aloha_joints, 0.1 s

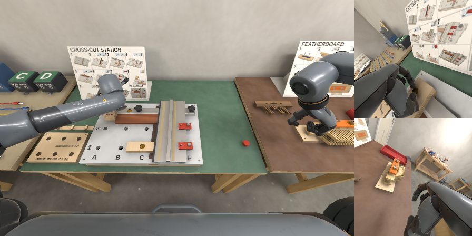R joints 110 102 -125 109 -103 95 -44, 401 -466 196, -1 -1 -100, -40 -92 1, 22, tips 17 20 108, 26 73 109, 6 44 75, -13 40 67. L joints 48 66 -67 104 40 -94 122, 585 346 96, 1 2 -100, -36 -93 -2, 3, tips 17 -31 108, 25 -57 109, 6 -44 68, -13 -42 60. Torso joints 698. Base. Head 0 53. Camera 124 0 625, 60 0 -80, 0 -100 0
[0.836, 1.145, -1.163, 1.819, 0.696, -1.632, 2.126, 0.03, 0.017, -0.031, 0.108, 0.025, -0.057, 0.109, 0.006, -0.044, 0.068, -0.013, -0.042, 0.060, 1.923, 1.772, -2.190, 1.897, -1.798, 1.664, -0.766, 0.23, 0.017, 0.020, 0.108, 0.026, 0.073, 0.109, 0.006, 0.044, 0.075, -0.013, 0.040, 0.067, 0.698, 0.000, 0.000, 0.000, 0.001, 0.925]

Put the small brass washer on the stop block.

[0.838, 1.144, -1.162, 1.813, 0.703, -1.634, 2.117, 0.00, 0.018, -0.033, 0.106, 0.025, -0.054, 0.108, 0.006, -0.044, 0.068, -0.013, -0.042, 0.060, 1.923, 1.773, -2.190, 1.897, -1.798, 1.664, -0.766, 0.23, 0.017, 0.019, 0.108, 0.027, 0.073, 0.108, 0.006, 0.044, 0.075, -0.013, 0.040, 0.066, 0.698, 0.000, 0.000, 0.000, 0.004, 0.925]
